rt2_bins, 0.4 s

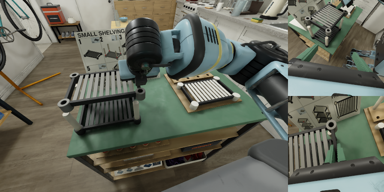R 544 -97 177, 57 -5 -82, -9 -100 0, 9. L 399 274 269, 22 -72 -66, -96 -29 -1, 110. Base. Head -17 46. Camera 214 -23 436, 66 -20 -72, -29 -96 0

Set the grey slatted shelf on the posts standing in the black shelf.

0 128 136 123 128 128 128 255 128 128 128 128 128 128 0 128 128 128 128 128
